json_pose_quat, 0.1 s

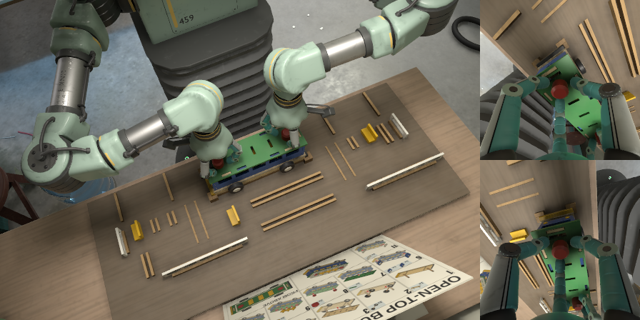R 375 -100 126, 0 0 -100, -71 71 0, 39, tips 0 -28 146, 24 13 146, -24 14 146. L 375 83 126, 0 0 -100, 100 -10 0, 39, tips 0 27 146, 23 -14 146, -24 -14 146. Base. Camera 781 -131 914, -44 9 -89, 38 92 -9
{"right": {"position": [0.375, -0.100, 0.126], "rotation": [0.000, 0.383, -0.924, 0.001], "gripper": 0.039, "thumb": [0.000, -0.028, 0.146], "index": [0.024, 0.013, 0.146], "middle": [-0.024, 0.014, 0.146]}, "left": {"position": [0.375, 0.083, 0.126], "rotation": [0.001, -0.741, -0.672, -0.001], "gripper": 0.039, "thumb": [0.000, 0.027, 0.146], "index": [0.023, -0.014, 0.146], "middle": [-0.024, -0.014, 0.146]}, "base": [0.000, 0.000, 0.000]}

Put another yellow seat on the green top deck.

{"right": {"position": [0.375, -0.100, 0.135], "gripper": 0.051, "thumb": [0.000, -0.037, 0.146], "index": [0.032, 0.018, 0.146], "middle": [-0.032, 0.018, 0.146]}, "left": {"position": [0.375, 0.084, 0.134], "gripper": 0.050, "thumb": [0.000, 0.036, 0.146], "index": [0.031, -0.018, 0.146], "middle": [-0.032, -0.019, 0.146]}}
